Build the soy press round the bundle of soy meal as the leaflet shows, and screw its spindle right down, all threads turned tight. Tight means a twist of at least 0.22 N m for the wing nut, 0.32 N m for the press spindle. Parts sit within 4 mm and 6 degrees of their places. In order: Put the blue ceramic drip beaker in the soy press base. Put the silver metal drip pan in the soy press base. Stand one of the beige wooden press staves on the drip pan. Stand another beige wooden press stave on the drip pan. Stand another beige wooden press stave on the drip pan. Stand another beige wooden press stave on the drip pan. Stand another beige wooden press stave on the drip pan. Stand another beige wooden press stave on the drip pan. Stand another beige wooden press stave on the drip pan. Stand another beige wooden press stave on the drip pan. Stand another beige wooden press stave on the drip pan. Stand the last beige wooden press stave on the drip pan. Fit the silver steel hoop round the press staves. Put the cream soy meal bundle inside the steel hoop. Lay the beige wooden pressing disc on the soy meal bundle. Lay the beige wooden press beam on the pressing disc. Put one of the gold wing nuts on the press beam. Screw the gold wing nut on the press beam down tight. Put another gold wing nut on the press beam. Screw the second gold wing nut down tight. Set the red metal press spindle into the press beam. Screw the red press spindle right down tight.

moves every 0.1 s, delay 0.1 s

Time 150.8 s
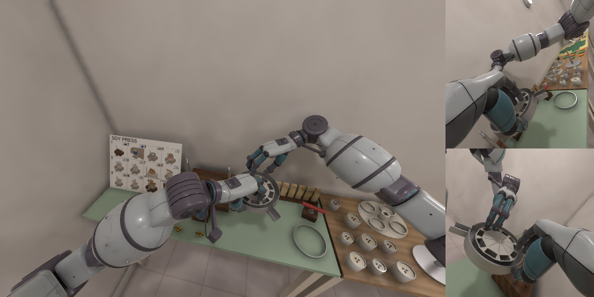C539 R537617362461592494410460482043t523527653i533590655m509590654e635598280 L523618326533592521423539450043t521473653i534410654m509409655e388636278 E506538

R481471513498509501500t513518496 L476469527501509499500
R479476516499510501500 L473475530501510499500t496479495
R477485517499512501500t513517496 L470484533501511499500
R475491518499513501500t512517496 L469490535501512499500e473471502
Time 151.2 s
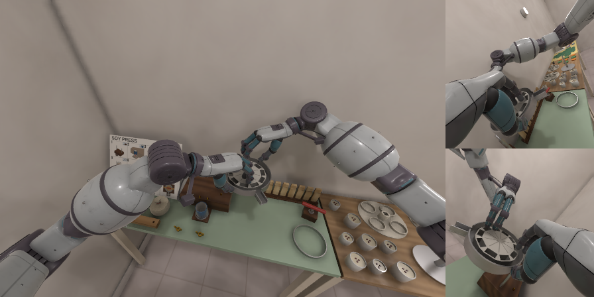C539 R530604371460592499408460495043t523527653i533590655m509590654e633594285 L511605337536592516417539461041t521471653i534410654m509409655e376621286 E506538

R474496517499513501500 L468494535501512499500t495481496e479477500
R474498517500512501500e493499508 L469497535501512499500t495482496
R473499517500512501500t511516496e493498508 L469497535501512499500
R473499517500513501500 L469498535501512499500t496482496
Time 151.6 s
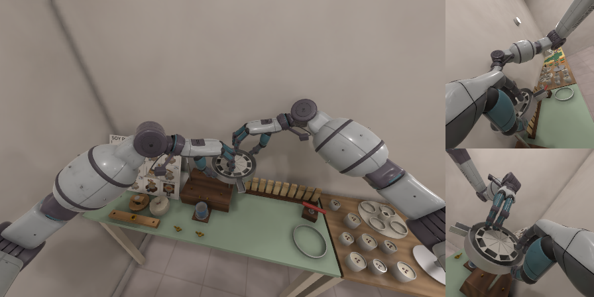C539 R521603380461592505409461510043t523527653i533590655m509590654e629593290 L497604350538592510411539476042t521472653i534410654m509409655e366610286 E506538

R472501516500513501500t511515497 L469500534501512499500
R471502516500513501500 L470502533501512499500t496483496
R471505516500512501500 L471505533501512499500
R472509514500512501500t510515497 L471509533500512500500
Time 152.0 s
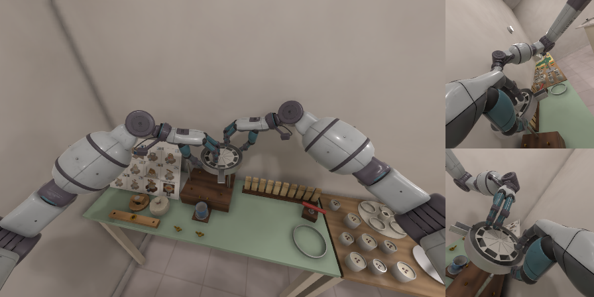C539 R512604388463592511412461526043t523527653i533590655m509590654e625593294 L483604363540592504409540491042t521472653i534410654m509409655e364606287 E506538

R472516513500512501500t510514497 L473516530500511500500t496484496
R474522512500511501500 L477522528501510500500
R477529509501509502500e489513502 L482530523501508500500
R481535506501507501500t509514498 L487535518501507500500t496484496
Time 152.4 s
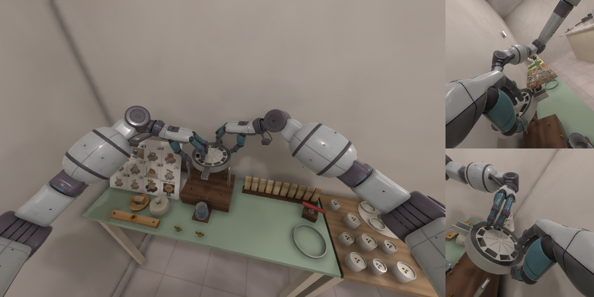C539 R503612395465592516416461539043t523527653i533590655m509590654e620595297 L471612375540592499408540504043t521473653i534410654m509409655e368607291 E506538

R486539502500505501500t509514498 L493540511500505500500
R489541500500503501500 L498541507500503500500t497484497
R492542498t509514498 L502542504t497485497
R493541497 L503542502
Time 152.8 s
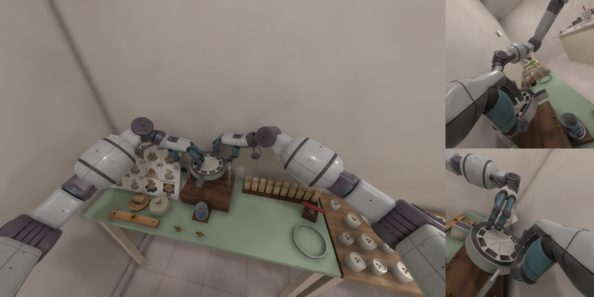C539 R499629397466592519419461543044t522526653i533590655m509590654e616602296 L467629379539592496409540509043t521473653i534410654m509409655e372611292 E506538

R494541497e494517491 L504542501t497485497
R494540497e493516492 L505541500
R494533497t508515497e493514493 L505534500
R494525497e494512495 L505526500t498485497
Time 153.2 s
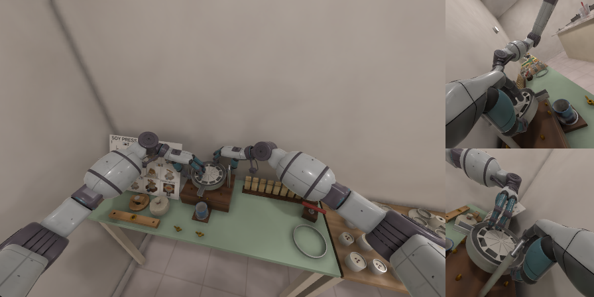C539 R499647397466592519419461543045t522525654i533590655m509590654e614609292 L466647380539592496409539509044t520474653i534410654m509409655e375617289 E506538

R494513497500501501500 L505512500
hold
R495498498 L505499500
L505499500501501499500
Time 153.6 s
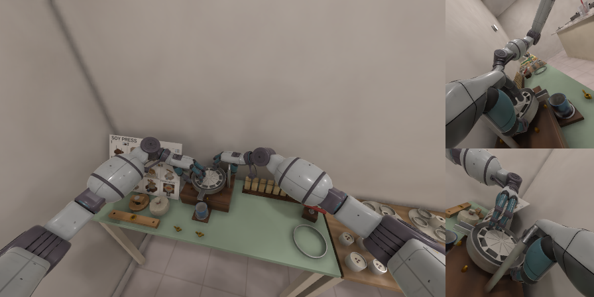C539 R499652397466592519419461543045t521525653i533590655m509590654e613612291 L466652380539592496408539509044t521474653i534410654m509409655e376619288 E506538

hold
hold
hold
R494500499500499501500 L504500498501499499500
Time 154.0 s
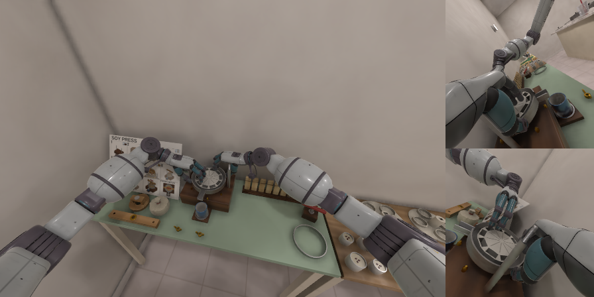C539 R499652397466592519419461543045t521525653i533590655m509590654e613612291 L466652380539592496408539509044t521474653i534410654m509409655e377619288 E506538

R494502499500498501500 L505503497501498499500
R494505499499498501500 L504506497500498499500
R495507499t509515498 L504507498500499499500
R495508499500499501500 L504509498
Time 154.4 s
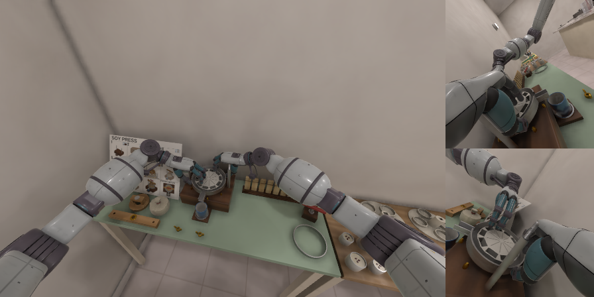C539 R499654397465592518418461541044t522526653i533590655m509590654e611613291 L466654379539592497408539507044t521474653i534410654m509409655e376620286 E506538

R495509498 L505510499501500499500
R495507498t508513498 L505507500e501502499
R495505498 L504504500e501500500
Rt508512498 L504502500500500499500t498485497
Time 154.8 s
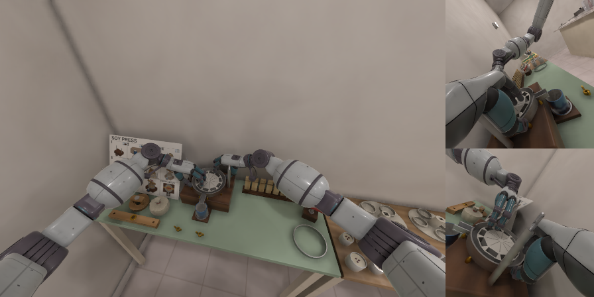C539 R499657397465592518417460540042t522528653i533590655m509590654e610615290 L467658378539592498408539506044t521474653i534410654m509409655e376621285 E506538

Rt508510498
hold
Rt508509499 Lt499485498
Rt508508499
Rt508507499
hold
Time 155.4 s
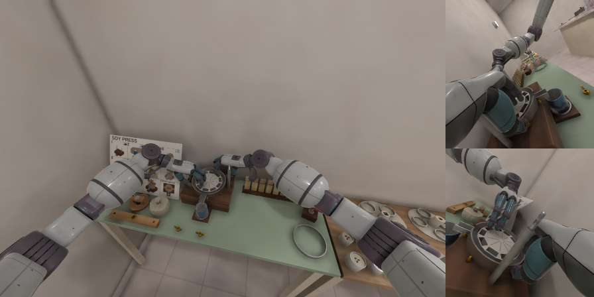C539 R499658397465592518417461540041t522529653i533590655m509590654e610615291 L466659379539592498408539506045t521475654i534410654m509409655e376621285 E506538

Rt507506499 Lt499485497
hold
R498501500t507505500 L501499500
R501501501 L498498499
R504501502t507504500 L496498498t500487498
R506500501t505503500 L494497498
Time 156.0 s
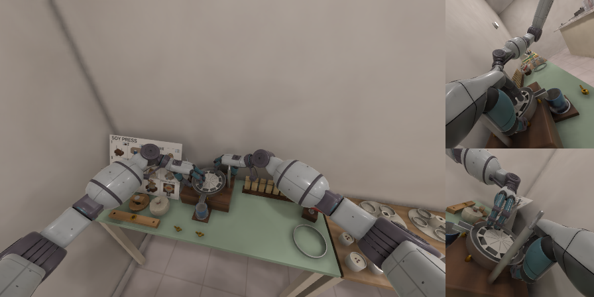C539 R500658398465592518417460540040t524530653i533590655m509590654e610615291 L465658378539592498408539506040t520470653i534410654m509409655e375621284 E506538

R506499501t503501500 L495497498t500493499
R504497501t500499500 L496497498t500498499
R502492501t496496500 L498493498t500502500
R501486501t494495500 L499486499t500508501
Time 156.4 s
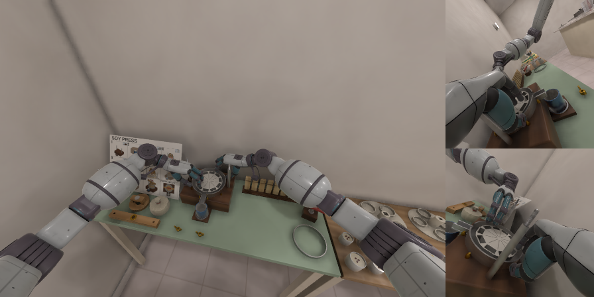C539 R502657398464592518418460540039t528531653i533590655m509590654e611615290 L463657377540592498408540506033t521463651i534410654m509409655e374621283 E506538

R501479501t495496500 L500479500t501510502
R501478500e507488505 L500478500t501509501
R500485500 L500485500
hold
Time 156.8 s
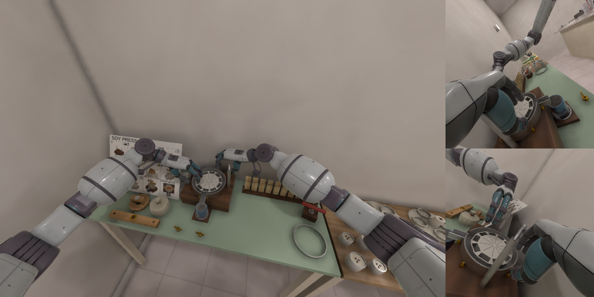C539 R502650398464592518418460540043t522527653i533590655m509590654e613612291 L463650377540592498408540506042t521472653i534410654m509409655e372618284 E506538

hold
hold
R500499500t499499500
hold
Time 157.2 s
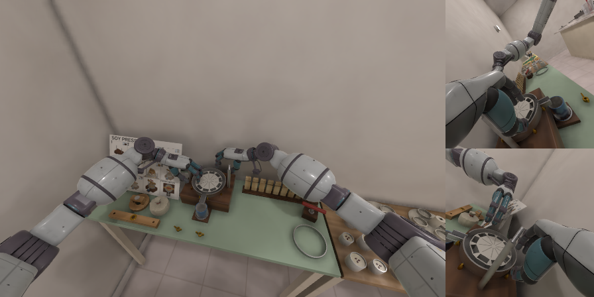C539 R502648398464592518418460540043t522526653i533590655m509590654e613611292 L463649377540592498408540506044t521474653i534410654m509409655e372618284 E506538

hold
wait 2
R500499500t500501500i500497500m500498500 L499499500
R500489500t500505500i500494500m500495500 L496493499500498501500
R500476499t500508500i500494500 L491487497500495503500
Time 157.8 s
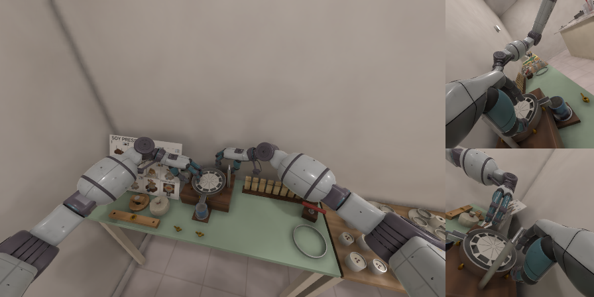C539 R502648398464592518418460540042t521526653i533589655m509589654e613610292 L463648377540592498408540506044t521474653i534410654m509409655e372618284 E506538

R501459497499502500500t500504500i500494500m500495500 L477487491500487509500
R502447493499504499500t500503500i500495500m500495500 L463492485499479514500
R504438485499507498500t500503500m500495500e523470503 L455498482498475516500e451462463
R505440476498510497500e525473497 L454504483496474516500
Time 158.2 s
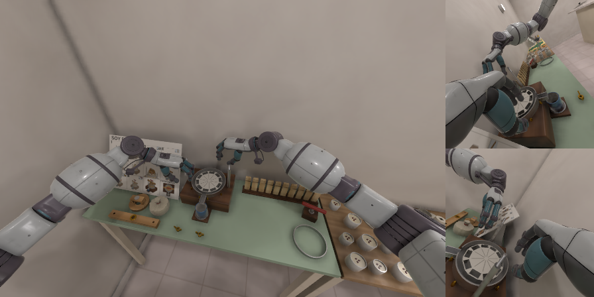C539 R503629396466592519419461544029t521532653i533581655m509583654e618604293 L451644373525597504404525484044t521474653i534410654m509409655e360611276 E506538

R508454465497515496500t500499500i500499500m500499500e518497486 L458511485495476514500
R511468457496520496500t500503499i500497499m500498499e509521477 L463517488494478512500
R515483451494525495500t500501500i500500499m500499500e507523476 L473519492495484509500
R519491451493530494500t500501500i500499500e507514481 L484516497498491506500
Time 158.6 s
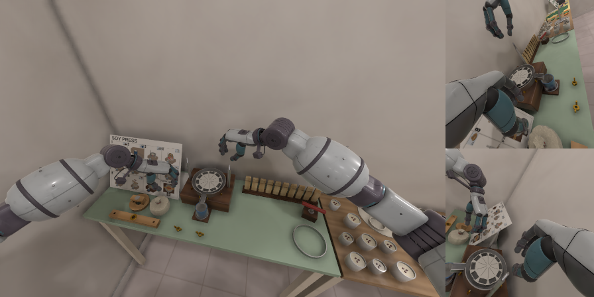C539 R507611381476595522431467565024t522535653i533579654m509580654e625602288 L433650368504600501413504451044t522474653i534410654m509409655e345597264 E506538

R522497464493533494500t500503500i500499500m500499500 L493512498
R525500483491534494500t500506499i500497500m500497499
R528501510490534495500t500500501i500501500m500501500
R530503533490534496500t500498501
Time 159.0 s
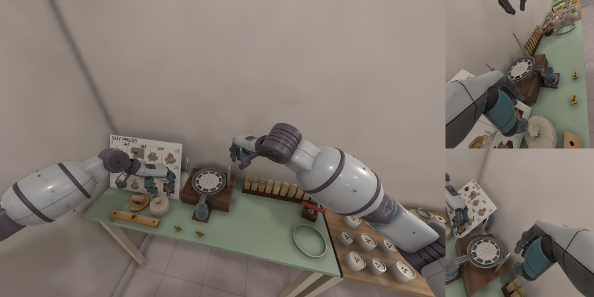C539 R518610369492598518468480592019t522538652i533577654m509578654e626607284 L430654367500600500415500447044t522474653i534410654m509409655e344595263 E506538

R529516545490532497500
R526531546491528498500e477503519
R521548536493521498500e483510508
R515558525496514498500e487517497
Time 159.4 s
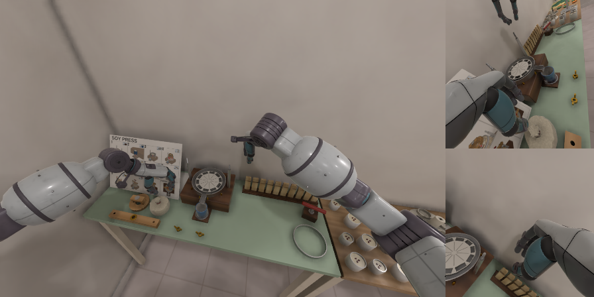C539 R530618385499600507510494599024t522536653i533580654m509580654e617607291 L430654367500600500415500447044t522474653i534410654m509409655e344595262 E506538

R509564515498508499500e491521489
R504564508499504499500e494521486
R502554503500502499500e496518487
R501540501500501500500
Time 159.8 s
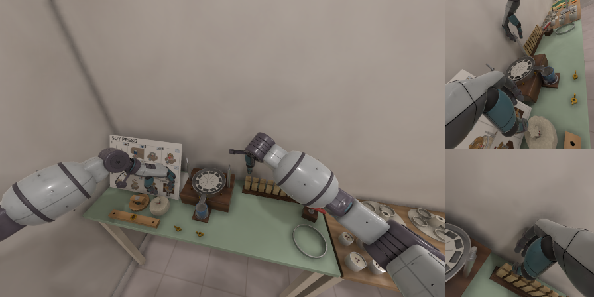C539 R533643391501600503521497598024t522536653i533580654m509580654e613615289 L430654367500600500415500447044t522474653i534410654m509409655e344595262 E506538

R500524500
hold
hold
hold
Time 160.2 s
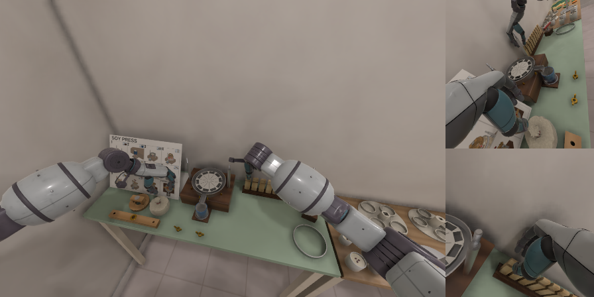C539 R534651391500600503522497598024t522536653i533580654m509580654e612619286 L430654367500600500415500447044t521474653i534410654m509409655e344595262 E506538

R500501500
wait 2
R500508500
R500516500501500499500t500503500i500499500m500499500
R500520499t500506500i500495500m500496500
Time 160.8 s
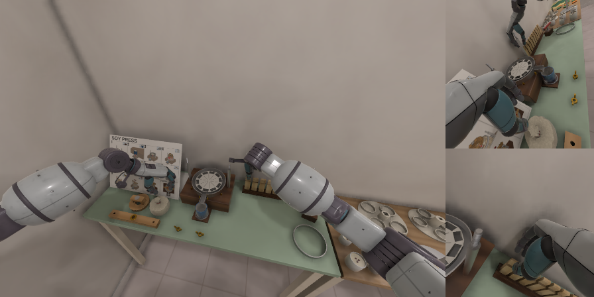C539 R534652391500600503522497598024t522536653i533580654m509580654e612619285 L430654367500600500415500447044t521474653i534410654m509409655e344595262 E506538

R500517499
R500511500t500505500i500495500m500496500
Rt500505500i500495500m500496500
R500500500t500505500i500495500m500496500
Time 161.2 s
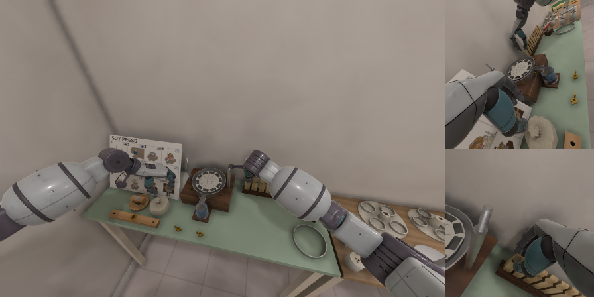C539 R534660391501600504522496598013t522542654i533575655m509576654e611622283 L430654367500600500415500447044t522474653i534410654m509409655e344595262 E506538

Rt500505500i500495500m500495500
Rt500505500i500495500m500495500
Rt500502499i500499500m501500500
Rt500509496i499496498m500498498
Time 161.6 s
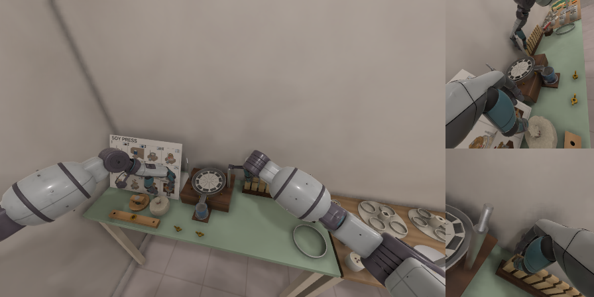C539 R534660391501600504522496598005t522545654i534570655m509572655e611622283 L430654367500600500415500447044t521474653i534410654m509409655e344595262 E506538

Rt501517494i498493497m499494497
R500499500t502522492i498490496m499491496
R500491500m499491496
R500482498500498500500m499491496e505491504
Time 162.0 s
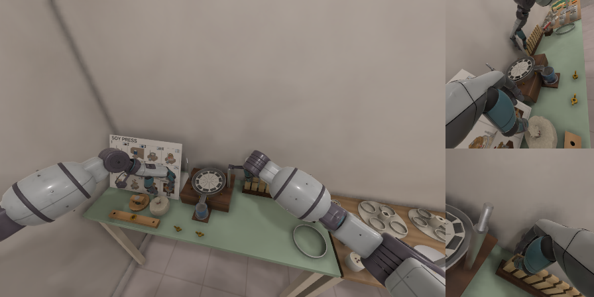C539 R534660391501600504522496598003t521548653i533570655m509572654e611622283 L430654367500600500415500447044t521474653i534410654m509409655e344595262 E506538

R498475488500488500500i498490496e518486499
R498475477500477500500e530483490
R498482467499470501500e537483482
R498488464499466501500e539480479
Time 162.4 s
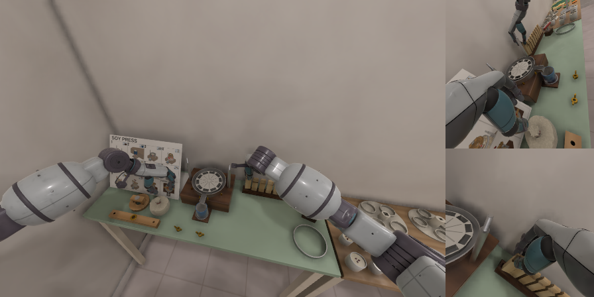C539 R533652388501600504510496599002t521548653i534570655m509572654e618617282 L430654367500600500415500447044t521474653i534410654m509409655e344595262 E506538

R497495462499464501500e537479478
R496498462499463501500e534479479
R495500462499463502500e530478482
R496502462499464502500
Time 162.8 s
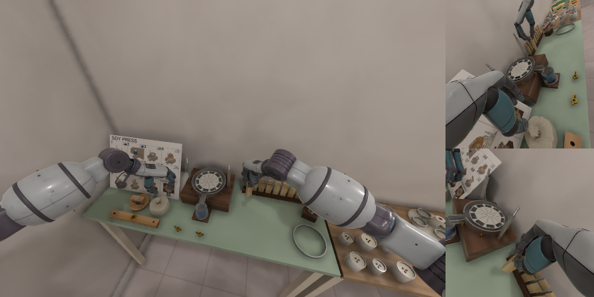C539 R531648371500600504456496590002t521548653i533570654m508572654e633609274 L430654367500600500415500447044t521474653i534410654m509409655e344595262 E506538

R497504462499464502500
R497506462498464501500
R496512463498464501500
R496517466498466501500
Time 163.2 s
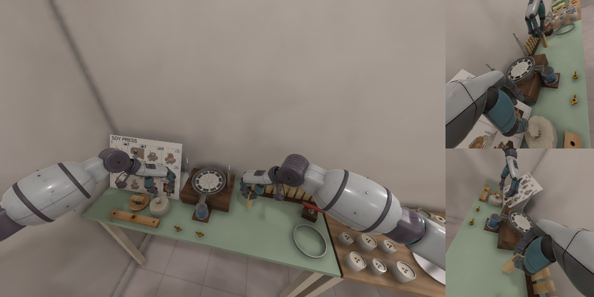C539 R530649357498600504420496560002t521548653i533570654m508572654e642601268 L430654367500600500415500447044t521474653i534410654m509409655e344595262 E506538

R497522476498477501500
R499522489499488501500
R499515496
hold
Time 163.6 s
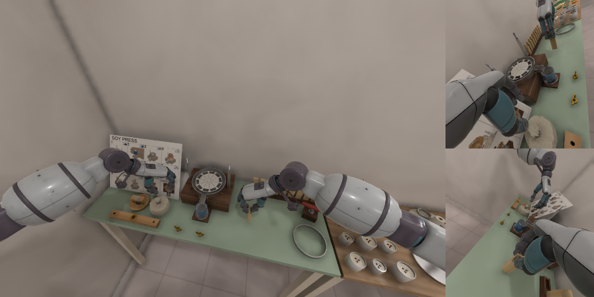C539 R529657344496600502403496523002t521548653i533570654m508572654e642601267 L430654367500600500415500447044t521474653i534410654m509409655e344595262 E506538

R500500500499500500500
hold
hold
hold
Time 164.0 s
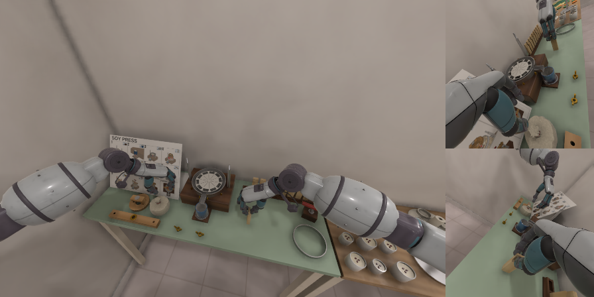C539 R528659344496600501403496522002t521548653i533570654m508572654e642602267 L430654367500600500415500447044t522474653i534410654m509409655e344595262 E506538

hold
R500500500501502501500
R500502499501506501500
R500504498501507501500
R500505498
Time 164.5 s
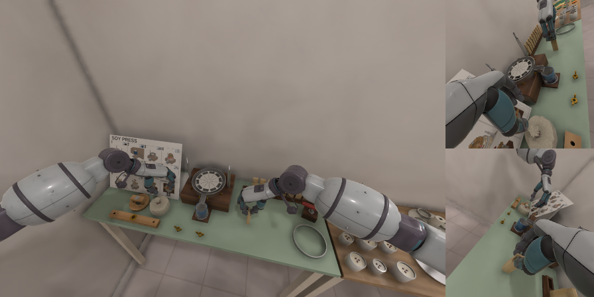C539 R528659344495600502404495527002t521548653i533570654m508572654e642602266 L430654367500600500415500447044t521474653i534410654m509409655e344595262 E506538

R500505499
R500506500
R500506500
R500505500
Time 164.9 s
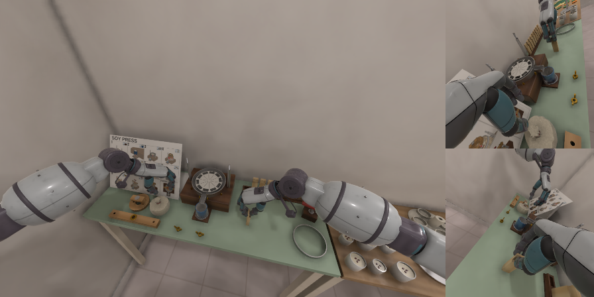C539 R528662344495600503405494529002t521548653i533570654m508572654e643603264 L430654367500600500415500447044t521474653i534410654m509409655e344595262 E506538

R500504500
hold
Rt503519493i498489496
hold
hold
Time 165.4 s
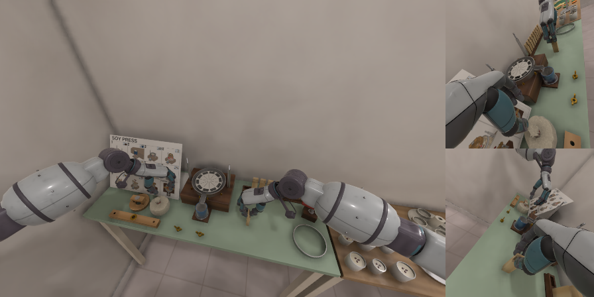C539 R528662344495600503405494529002t521548653i533570654m508572654e642604264 L430654367500600500415500447044t522474653i534410654m509409655e344595263 E506538

R500500500
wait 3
Rt502512496i499493497m500494497
Rt500502500i500499500m500499500
Rt500499500i500501500m500501500
hold
Rt500500499i500501500m500501500
Rt500499500i500501500m500501500
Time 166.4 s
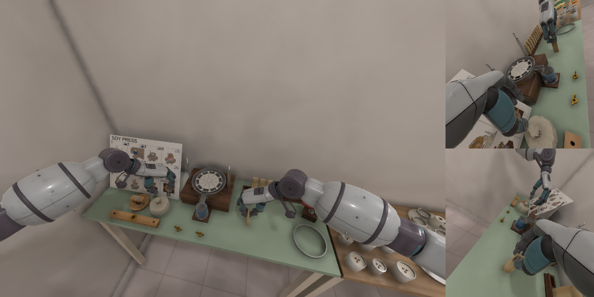C539 R528662344495600503405494529006t521545653i534571655m509573654e642604264 L430654367500600500415500447044t522474653i534410654m509409655e344595262 E506538

Rt500496500i500504500m500504500
Rt500492500i500506500m500506500
Rt500494500
Rm500502500
R500497500m500499500 L502497499t500497500i500502500m500503499
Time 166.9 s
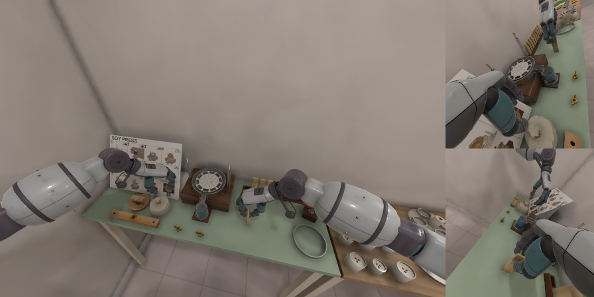C539 R528662344495600503405494529018t521539653i534577655m509579654e642604264 L430654367500600500415500447044t521474653i534410654m509409655e344595262 E506538

R500490500 L506490498500501500500t500495500i500506500m500506499
R506481498500502500500 L517483496500504500500i500509500m500505500
R518474494500507499500 L537482492500508500500t500496500i500504500m500504500
R534473488499513499500 L554486487499512500500t500497500i500505500m500504500
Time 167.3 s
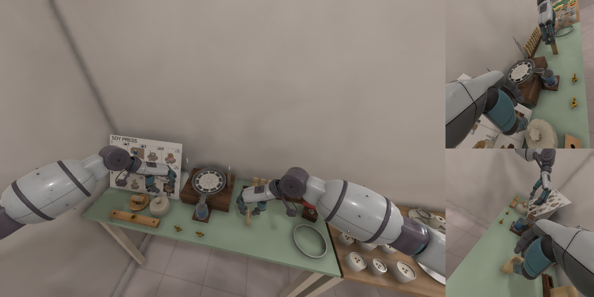C539 R529658343495600503405494530019t521538653i534578655m509578654e644602264 L433650366500600500414500449035t522470653i534415654m509414654e344595264 E506538

R549478483499518498500 L563491485499514499500t500497500m500505500
R559487479498522498500 L565494484500515499500t500497500
R561496478498523498500 L565498484500515499500t500497500
R553504481499520499500 L565500484500515499500i500501500
